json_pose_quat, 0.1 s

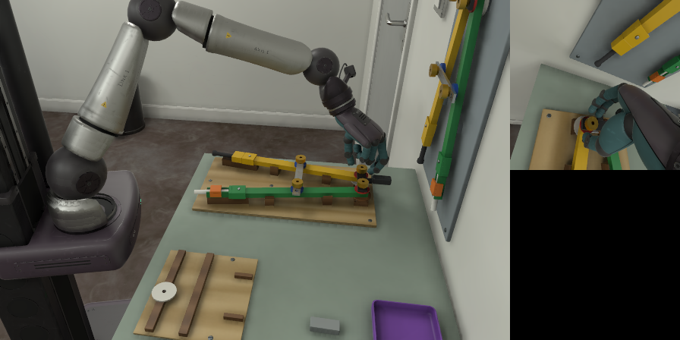R 666 17 67, -1 2 -100, 78 -63 -2, 34, tips 15 22 124, 24 71 125, 6 71 125, -10 40 66, -22 39 59. Base. Camera 334 -785 593, 9 83 -54, 99 -12 -1
{"arm": {"position": [0.666, 0.017, 0.067], "rotation": [0.012, -0.903, -0.430, -0.001], "gripper": 0.034, "thumb": [0.015, 0.022, 0.124], "index": [0.024, 0.071, 0.125], "middle": [0.006, 0.071, 0.125], "ring": [-0.010, 0.040, 0.066], "little": [-0.022, 0.039, 0.059]}, "base": [0.000, 0.000, 0.000]}

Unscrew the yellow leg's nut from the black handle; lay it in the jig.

{"arm": {"position": [0.665, 0.017, 0.064], "rotation": [0.003, -0.989, -0.146, 0.002], "gripper": 0.032, "thumb": [0.015, 0.024, 0.124], "index": [0.024, 0.069, 0.125], "middle": [0.006, 0.069, 0.125], "little": [-0.021, 0.039, 0.059]}}
